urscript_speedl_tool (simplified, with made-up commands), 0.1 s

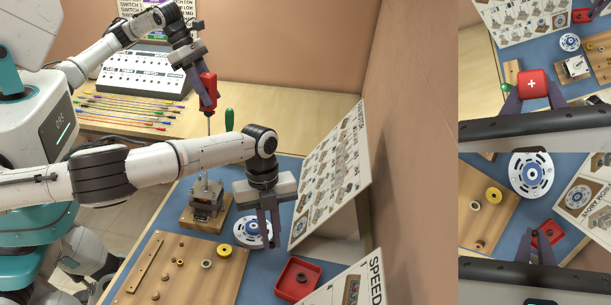R 94 618 560, 15 98 -10, 98 -13 14, 14. L -54 440 950, 45 87 -21, -42 0 -91, 42. Camera 716, 0 55 83, 100 0 0

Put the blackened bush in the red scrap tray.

right: speedl(in_tool([-0.166, 0.080, 0.115, -0.11, -0.05, -0.30]), a=5)
right: rq_move(254)
left: speedl(in_tool([0.000, 0.000, 0.000, 0.00, 0.00, 0.00]), a=5)
left: rq_move(192)
